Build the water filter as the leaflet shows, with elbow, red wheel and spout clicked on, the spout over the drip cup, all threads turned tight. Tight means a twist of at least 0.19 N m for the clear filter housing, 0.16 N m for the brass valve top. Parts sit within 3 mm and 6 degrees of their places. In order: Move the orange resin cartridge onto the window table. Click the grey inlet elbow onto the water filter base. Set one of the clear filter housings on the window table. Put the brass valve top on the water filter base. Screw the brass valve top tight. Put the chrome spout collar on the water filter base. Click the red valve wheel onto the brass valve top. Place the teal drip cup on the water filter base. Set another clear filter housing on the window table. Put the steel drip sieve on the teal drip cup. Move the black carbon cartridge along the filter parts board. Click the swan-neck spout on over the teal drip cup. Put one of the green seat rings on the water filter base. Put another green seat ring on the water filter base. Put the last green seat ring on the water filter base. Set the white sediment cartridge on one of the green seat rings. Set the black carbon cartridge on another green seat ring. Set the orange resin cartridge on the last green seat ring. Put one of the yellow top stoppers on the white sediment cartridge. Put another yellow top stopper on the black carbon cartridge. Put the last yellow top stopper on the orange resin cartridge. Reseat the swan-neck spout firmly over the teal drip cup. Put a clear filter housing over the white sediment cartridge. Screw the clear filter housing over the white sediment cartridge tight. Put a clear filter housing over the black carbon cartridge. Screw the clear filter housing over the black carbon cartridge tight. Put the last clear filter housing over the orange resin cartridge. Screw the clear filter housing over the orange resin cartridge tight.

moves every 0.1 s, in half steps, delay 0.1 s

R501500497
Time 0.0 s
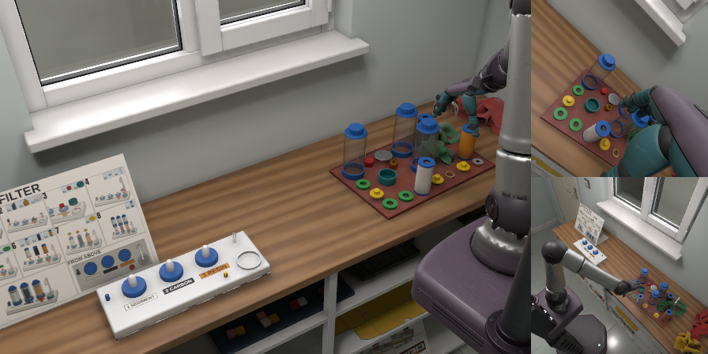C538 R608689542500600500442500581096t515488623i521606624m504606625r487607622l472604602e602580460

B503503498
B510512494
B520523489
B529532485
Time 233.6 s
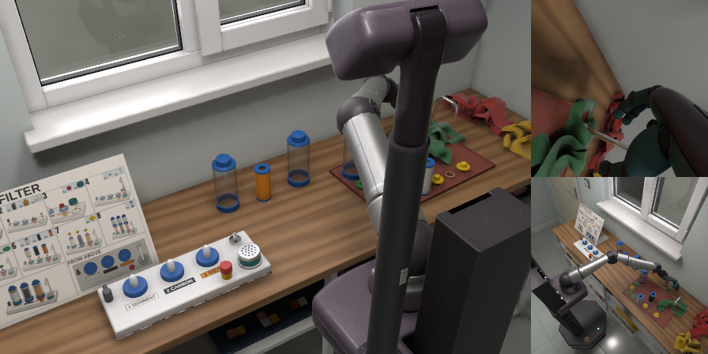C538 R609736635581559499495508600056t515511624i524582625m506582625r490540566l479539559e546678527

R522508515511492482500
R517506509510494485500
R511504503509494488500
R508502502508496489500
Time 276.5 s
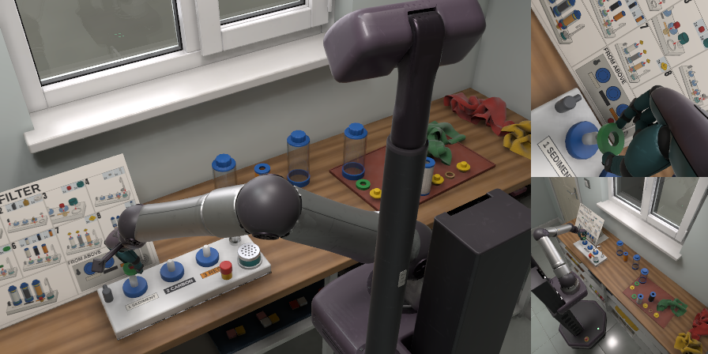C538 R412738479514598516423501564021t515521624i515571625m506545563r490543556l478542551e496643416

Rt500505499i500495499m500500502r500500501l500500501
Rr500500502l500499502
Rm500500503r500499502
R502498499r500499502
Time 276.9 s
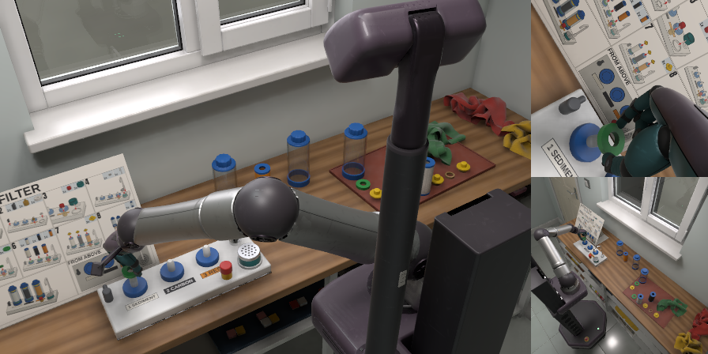C538 R411739479513598516423500564022t515521624i515571625m506545565r490542558l478541552e494645416

R502500499
R502510499
R502520499
R502528499
R502534499
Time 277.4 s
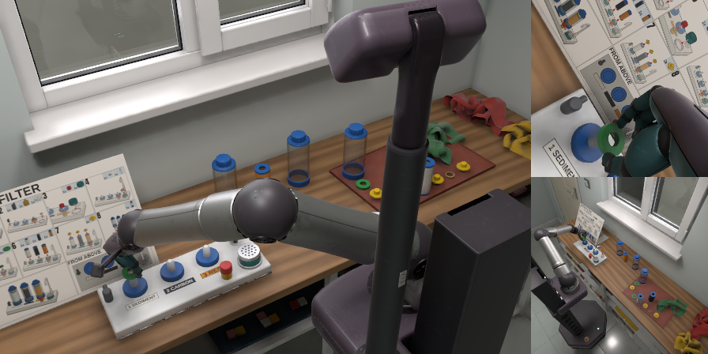C538 R411741479513598515423500564022t515521624i515571625m506545566r490541559l478541553e494646416

R503536501
R503536501
R503530501
R502524499501498502500
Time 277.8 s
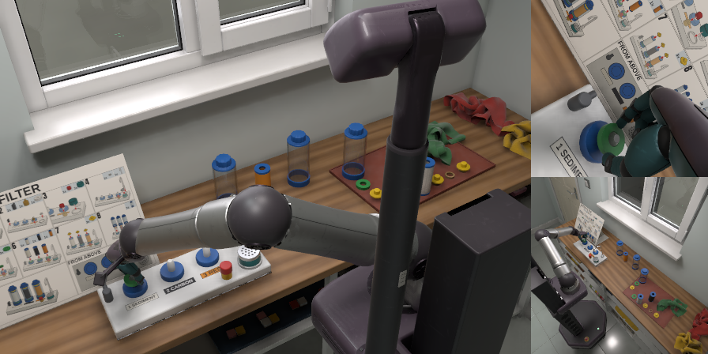C538 R411747479513598515423501564022t515521624i515571625m506545566r490541559l478541553e492649416

R502514499
hold
R502502499500500500500
Rl501500501
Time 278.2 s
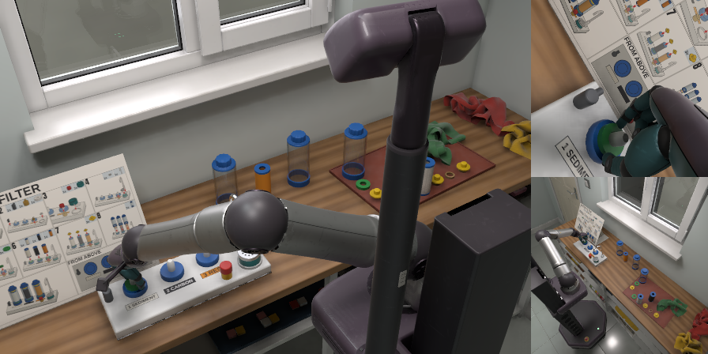C538 R411751479513598516422500563022t515521624i515571625m506545566r490541559l478541553e490651416

Rt500507499i501494499
Rt500508499i501493499l501500500
R503500501t500504500i501496500
Rt501500500i500501500l500500499
R503498501t500498500i500502500
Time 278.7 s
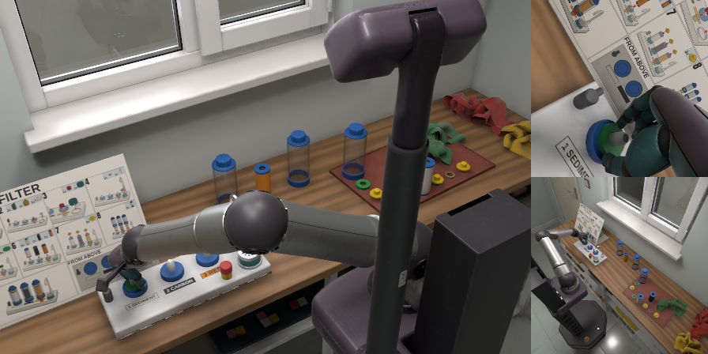C538 R411750479513598516422500563023t514520624i515571625m506545566r490541559l479541553e490651416

Rt501496500i500505500
Rt500493500i500507500m500500502r500500502l500500502
Rt500495500m500499505r500499504l500499504
Rm500499505r500499505
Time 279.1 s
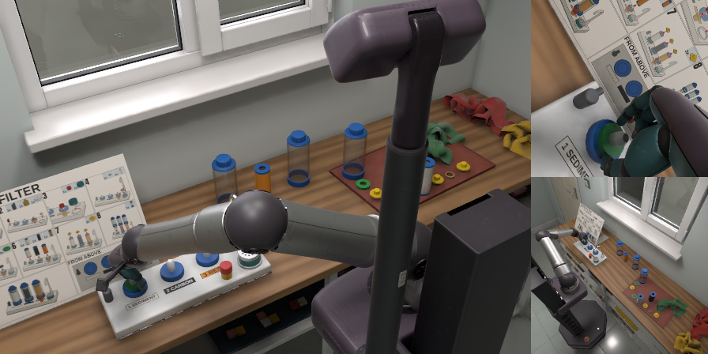C538 R411751479513598516422500563032t515514624i515578625m506544568r490541561l478540555e490651416

Rm500499505r500499504l501499504
R503494498i500501500m500500503r500500502
R505478502m500500502r500500502
R511458508m500500501l500500501
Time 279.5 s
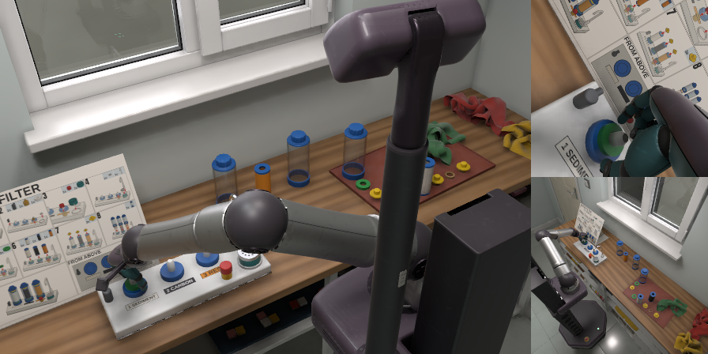C538 R411750479513598516422500563033t514514624i514579625m506543573r490540565l479539559e490651416

R524434523500498500500m500500501
R539418538
R560414558500496500500
R577418572500494500500
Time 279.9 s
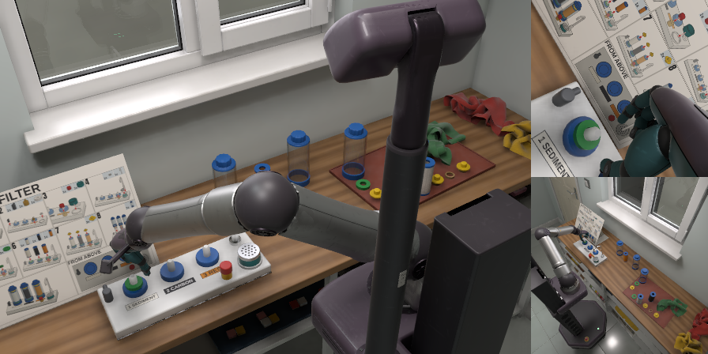C538 R415739483513598516422500562033t514514624i514580625m506543574r490540566l478539559e495643418

R588424579500494500500
R592428582500494500500
R592430579500494500500
R594432578500494500500
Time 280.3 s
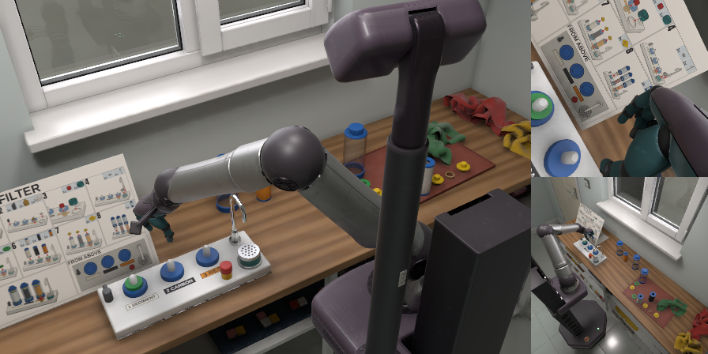C538 R429726497512598517420500560033t514514624i514580625m506543574r490540566l478539559e506629428

R597432574500494500500
R598432573500492500500
R600432572500492500500
R602436571499492498500
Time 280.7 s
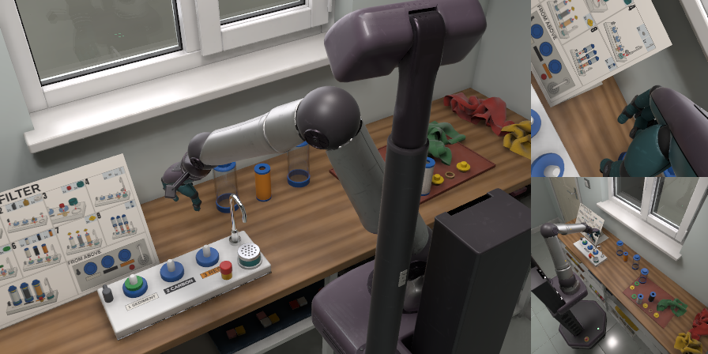C538 R445715510511598517417500556033t514514624i514580625m506543574r490540566l478539559e520618439

R605448569499494498500e582470536
R608466570500494500500e573476532
R613490567500494500500
R616508568500492500500
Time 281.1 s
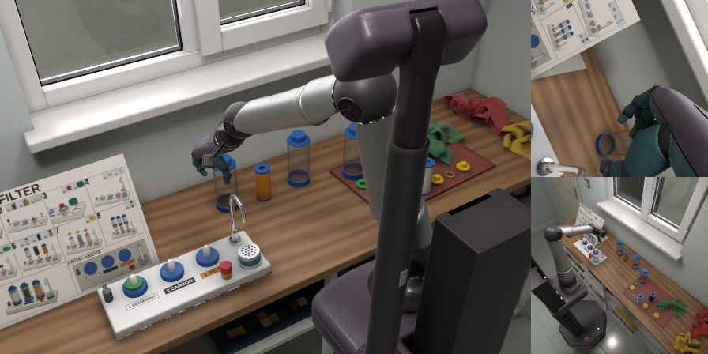C538 R465707524511598517415500552033t514514624i514580625m506543574r490540566l478539559e538611448

R617522565500492500500
R618528563500492500500
R619532557500492500500
R621532556502492499500
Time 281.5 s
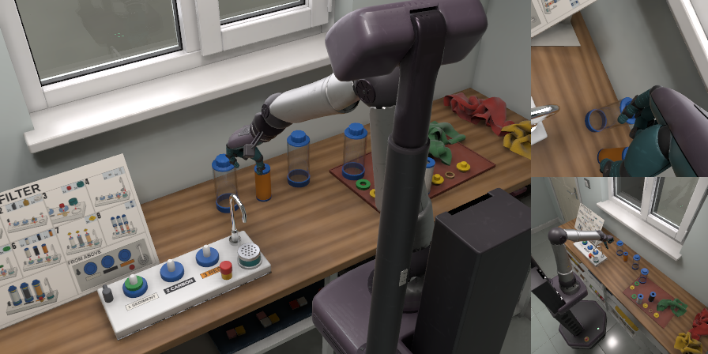C538 R482711534510598517413500549033t514514624i514580625m506543574r490540566l478539559e544610453

R622534553502492499500
R622534551500492500500
R623534548500492500500e517506539
R626534544500492500500
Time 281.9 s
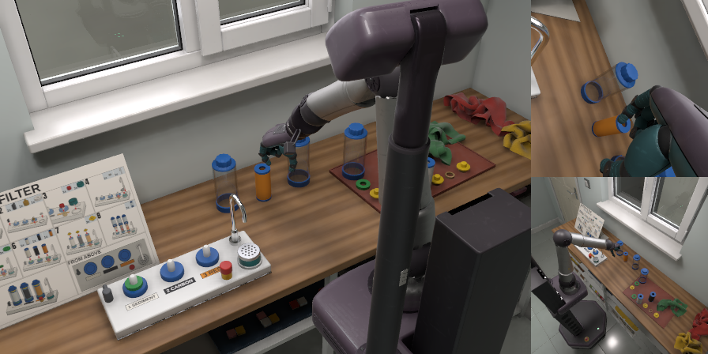C538 R505717544509598518410500544033t514514624i514580625m506543574r490540566l478539559e550611462

R626534542502492499500
R627534539500492500500
R628534536500492500500
R629534533500494500500
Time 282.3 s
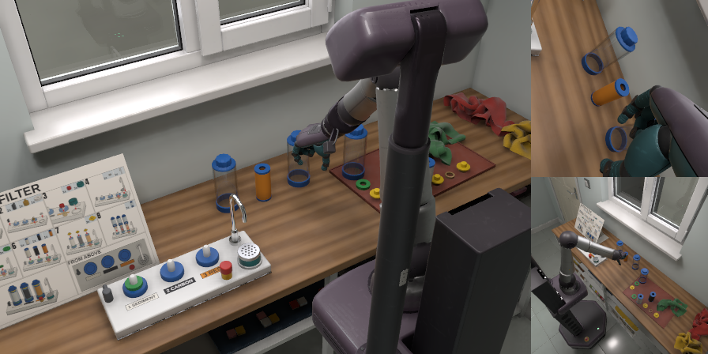C538 R524723551509598518409500541033t514514624i514580625m506543574r490540566l478539559e552612467

R629534531503494501500
R630534528500492500500
R633534524500492500500
R634536523500492500500e536532565
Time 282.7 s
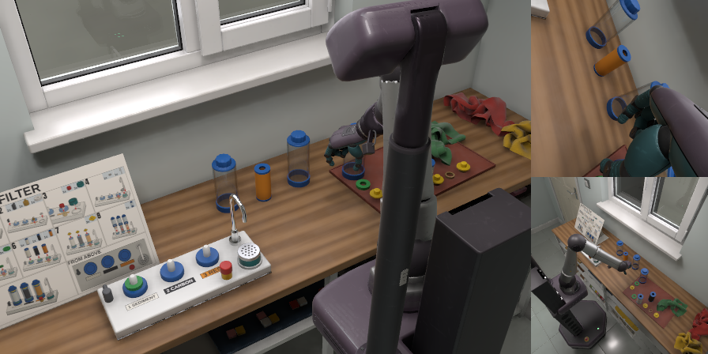C538 R549730557507598519407500536033t514514624i514580625m506543574r490540566l478539559e559617480

R634536519500494500500
R633534517500494500500
R630534512500494500500
R625536510500494500500
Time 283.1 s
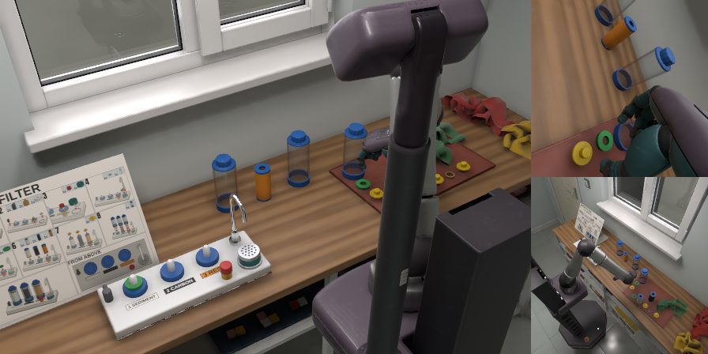C538 R569735561506598519406500533033t514514624i514580625m506543574r490540566l478539559e564621488

R606540505500494500500
R584542503
R558538502502496499500
R538532499
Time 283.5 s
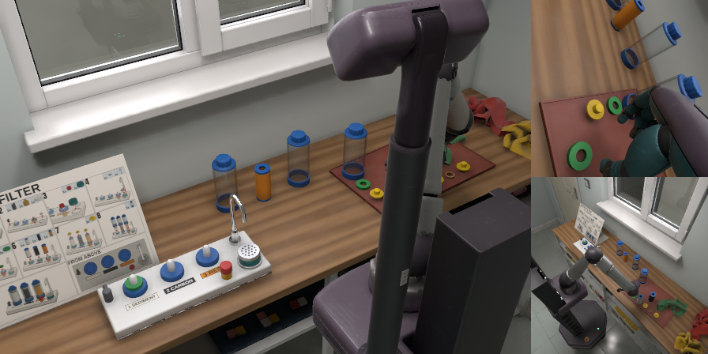C538 R588743562506598519404500530033t514514624i514580625m506543574r490540566l478539559e575630498

R520518498
R508508498
hold
hold
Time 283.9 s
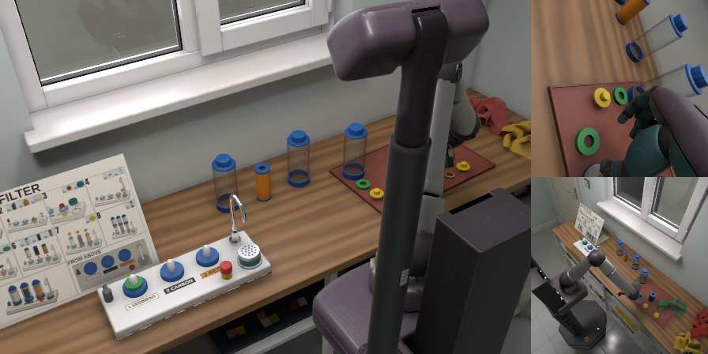C538 R590745563506598520404500529033t514514624i514580625m506543574r490540566l478539559e577631500

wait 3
R498498497
hold
R498498497
hold
hold
R499510498
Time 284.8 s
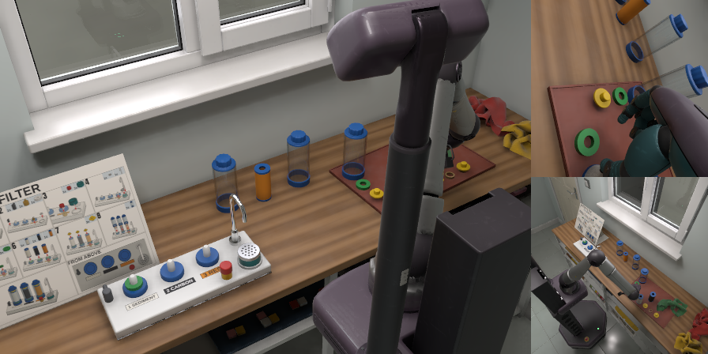C538 R590745562506598520404500529033t514514624i514580625m506543574r490540566l478539559e577631499

R496524497
R498542497e505522525
R499552498e508528527
R501554497
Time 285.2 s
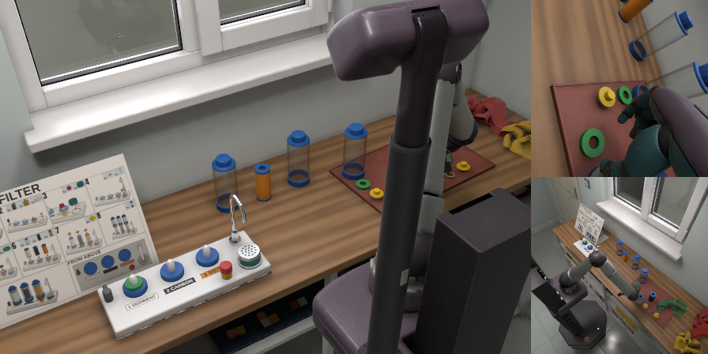C538 R589750562506598520404500529033t514514624i514580625m506543574r490540566l478539559e578633501

R499550498500500500500
R501540497
R501530497
R501516497
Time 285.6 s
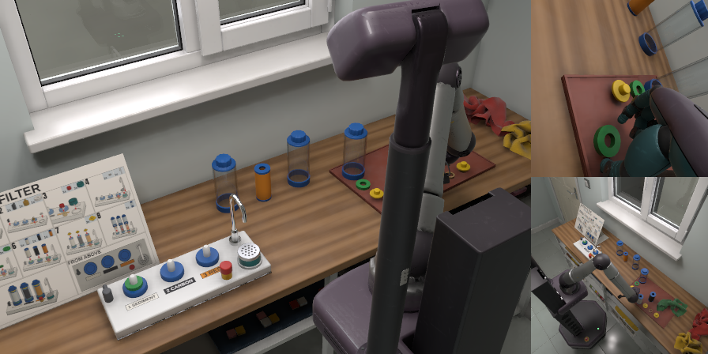C538 R589759562506598520404500529033t514514624i514580625m506543574r490540566l478539559e580638506

hold
R499502498
R499500498
hold
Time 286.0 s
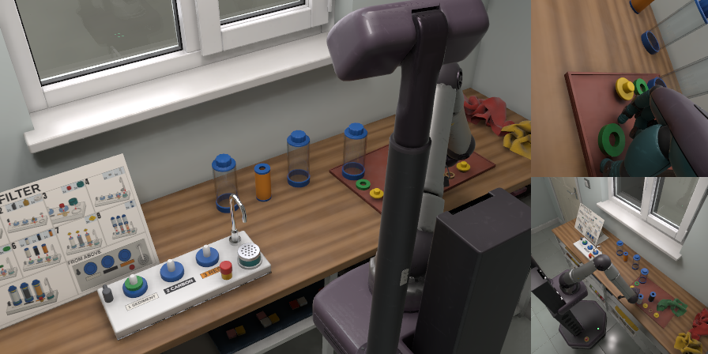C538 R590760562506598520404500529033t514514624i514580625m506543574r490540566l478539559e580639507

hold
Rt501505500i501495500
hold
Rt500505500i500495500
Rt500504500i500495500
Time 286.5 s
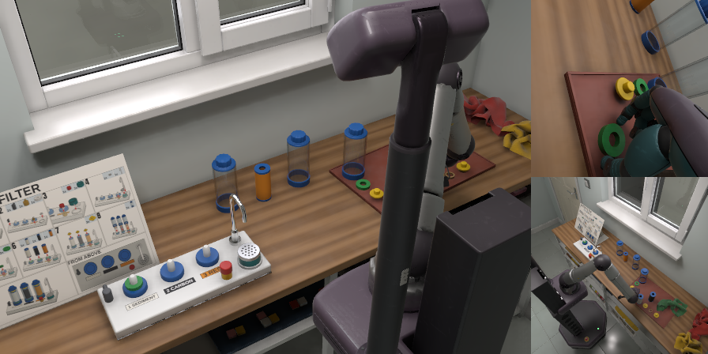C538 R589760562506598520404500529027t515517624i515576625m506543574r490540566l478539559e580639507

Rt500504500i500495500
Rt500504500i500495500
Rt500503499i500497499
Rt501507499i501493499m500500498r500500498l501500498
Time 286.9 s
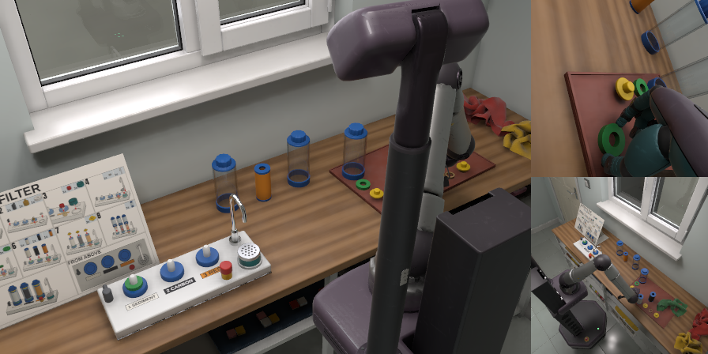C538 R589760562506598520404500529024t515520625i515573626m506543574r490540566l478539559e580639507

Rt501511498i501489498m500500497r500500497
Rm500500497l501500497
Rt501512498i501488498m500500497r500500497
Rm500500497r500500497l501500498
Rm500500497l501500498
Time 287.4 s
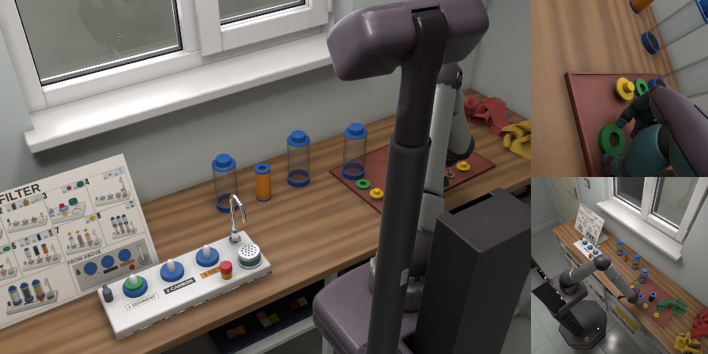C538 R589760562506598520404500529022t515520624i515571625m506544571r490540563l479539556e580639507

Rt501513498m500500497r500500497l500500498
hold
Rm500500497r500501497l500500498
R499496498
R495480496m500500497r500501498l500501498
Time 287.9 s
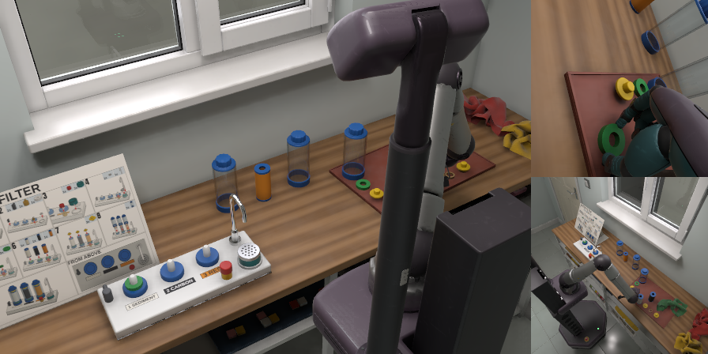C538 R590760562506598520404500529022t515521624i515571625m506544566r490541558l479539553e580639507

R489460492500498500500
R473440485500496500500
R455428477500492500500m500501499r500501499l500501499
R430428466500488500500
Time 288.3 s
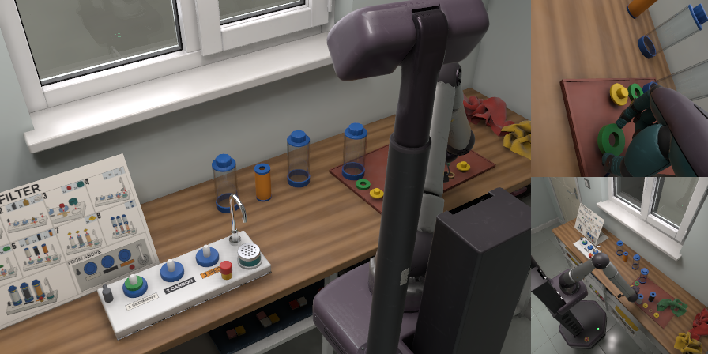C538 R588755562506598520404500528022t515521624i515571626m506544564r490541557l478540552e578636504

R409432457500484500500e445442443
R397440450500482500500r499501499l500501500e444444442
R391446449500482500500e447448438
R390448447498482501500e452454435
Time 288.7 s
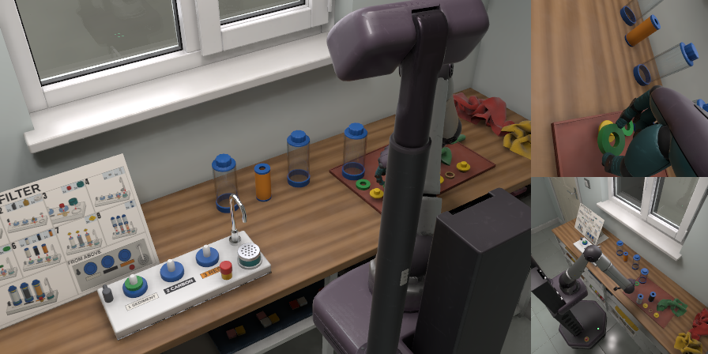C538 R574743555504598520402500520022t515521624i515571625m506545563r490542556l478541551e570626494

R388448448498482501500
R390448447498482501500
R390448447500482500500
R390448447500480500500
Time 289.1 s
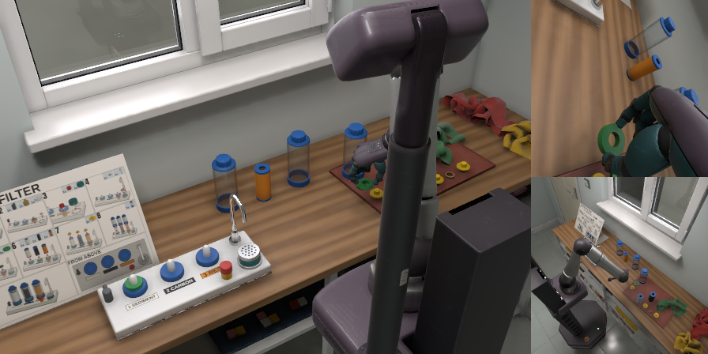C538 R555735546502598520400500509022t515521624i515571625m506545563r490543556l478542551e562618482

R390448447501480502500
R391448449499482503500
R391448449498482501500
R390448447498482501500
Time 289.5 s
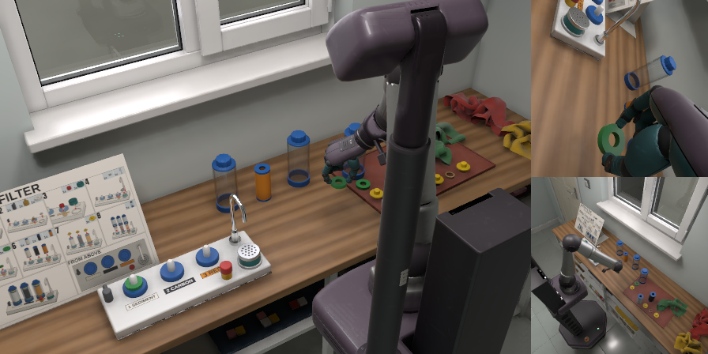C538 R533725536499598521400500497022t515521624i515571625m506545563r490543556l478542551e557612466

R391448449500480500500
R391448449500482500500
R391448449500482500500
R391448449501482502500
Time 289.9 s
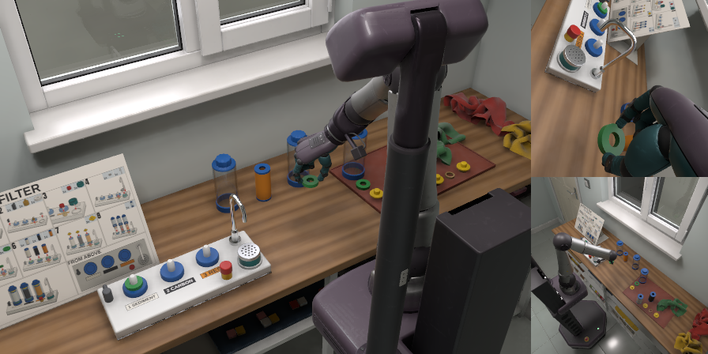C538 R516717529498598520401501487022t515521624i515571625m506545563r490543556l478542551e556610459

R391450449499480503500
R388452448501480502500
R387458446498480501500
R386468447500480500500
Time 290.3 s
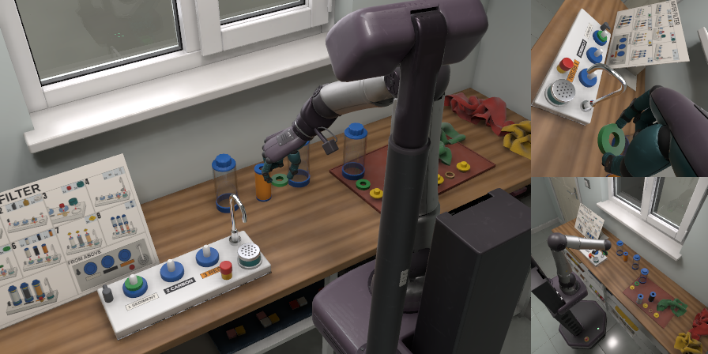C538 R495708519495598520403500474022t515521624i515571625m506545563r490543556l478542551e556609453

R385478445500480500500
R385490445501480502500
R384498444499480503500
R385514445499482503500
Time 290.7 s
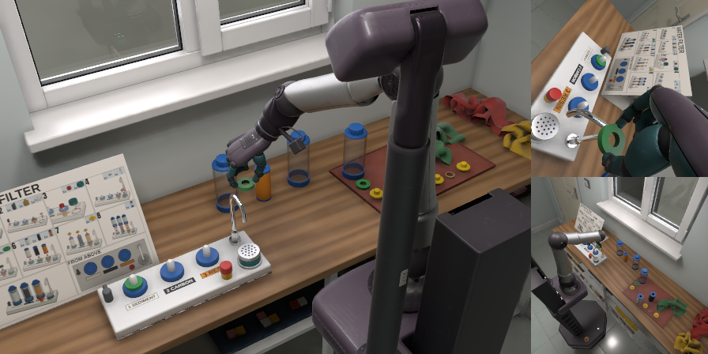C538 R477704510494598519407501464022t515521624i515571625m506545563r490543556l478542551e554609455

R387530446498482501500
R397552450500482500500
R404570455501484502500
R412582458501484502500e424534556
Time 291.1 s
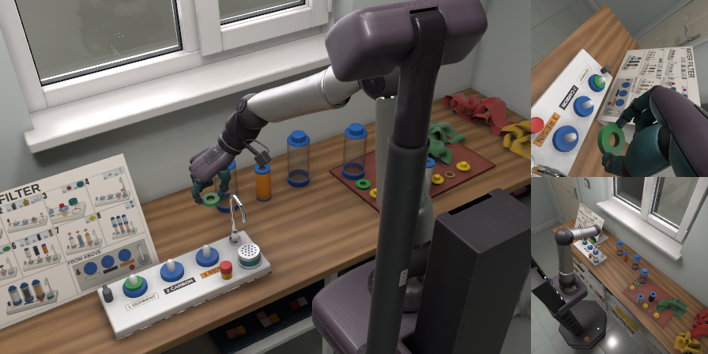C538 R457709501492598518411501454022t515521624i515571625m506545563r490543556l478542551e545612463

R418588459501486502500e420540554
R424588462501486502500e421544551
R430586466501488502500
R446578473501490502500
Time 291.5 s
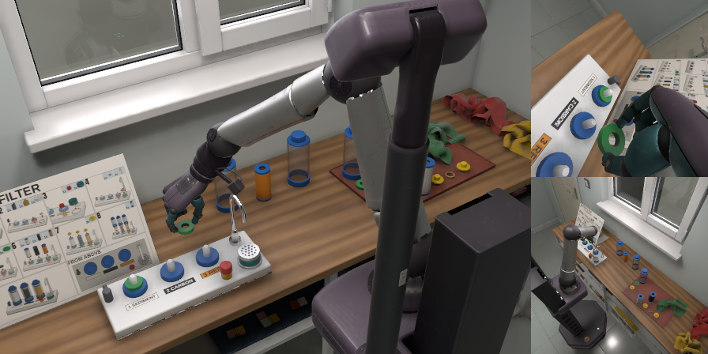C538 R442724494490598517416501446022t515521624i515571625m506545563r490543556l478542551e531619472

R459568480501492502500
R474552487
R482538489
R493522492
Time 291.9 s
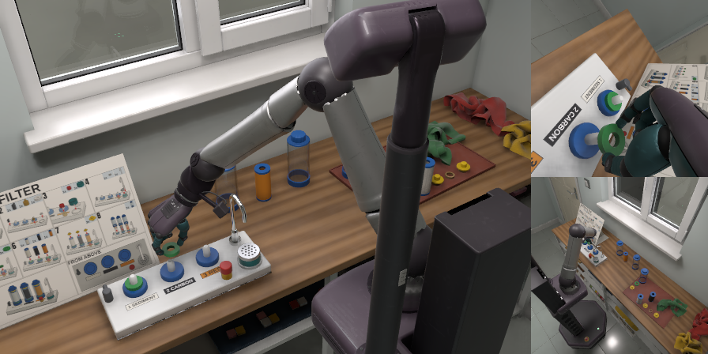C538 R433736490489598517418501442022t515521624i515571625m506545563r490543556l478542551e522626479

hold
hold
hold
hold
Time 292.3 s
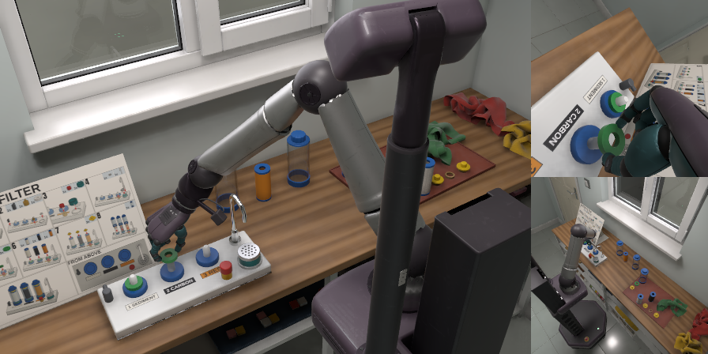C538 R432739489488598517419500442022t515521624i515571625m506545563r490543556l478542551e520628480

hold
R503498501
R505498502
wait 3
R502508499
R500520500
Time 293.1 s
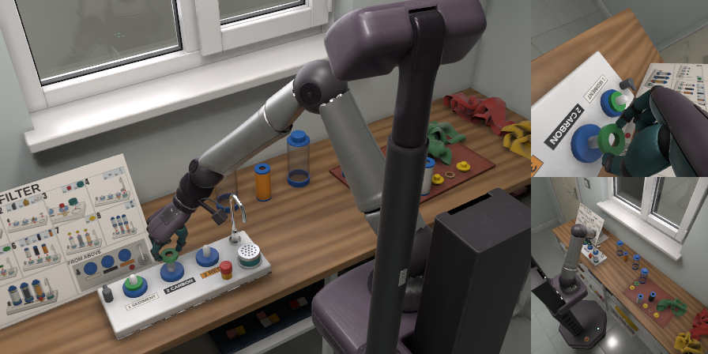C538 R432739490488598517419500442022t515521624i515571625m506545563r490543556l478542551e520628481

R500530500
R500534500
R502534499
R502534499
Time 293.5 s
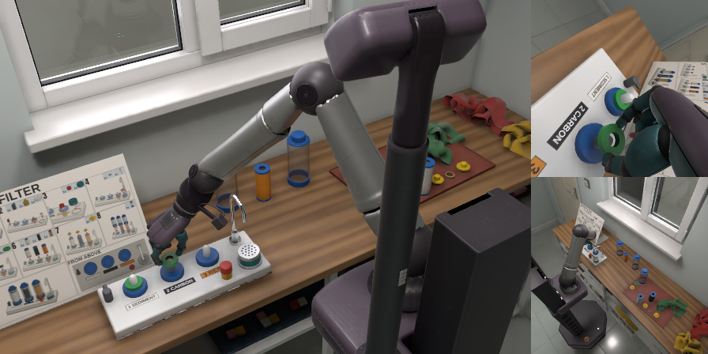C538 R432744490488598517419500442022t515521624i515571625m506545563r490543556l478542551e519630483

R502530499
R503526498
R504516500
hold
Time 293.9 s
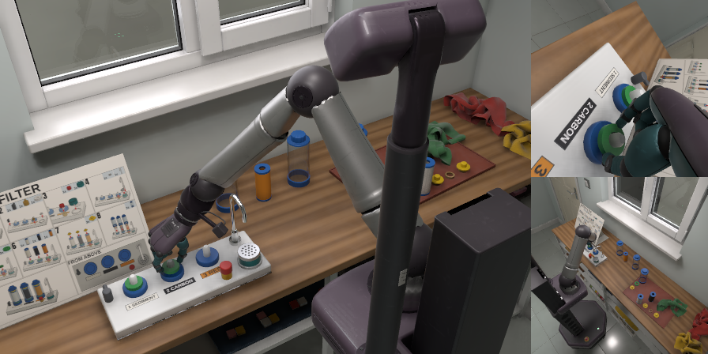C538 R432749490488598517418500442022t515521624i515571625m506545563r490543556l478542551e517633487

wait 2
R502498499t501506499i501494499
Rt501500500i500499500
R502498499500498500500t500498500i500502500
Rt500496500i500504500
Rt500493500i500508500m500499503r500499502l500499501
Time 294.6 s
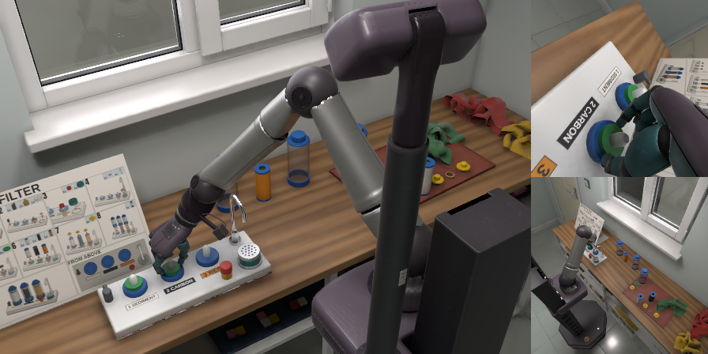C538 R432750490488598517419500442024t515519625i515573626m506545563r490543556l478542551e517634487

Rm500500506r501497503l500500503
Rt500497500i500504500m500500506r500498506l500499504
Rm500500506r500499504l501497504
R503486501m500500505r500500503l501498505
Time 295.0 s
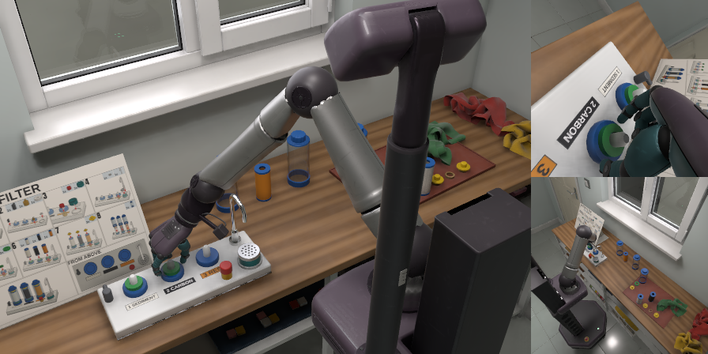C538 R432750490488598517419500441034t515513625i515580626m506544568r490540559l478541554e517634488

R505468502500502500500m500499504r500500502e508480477
R512442505500506500500m500500503r500500502e520464461
R520420512500512500500r500500502l501500502e533450449
R531406519498520501500r500500502e546442442
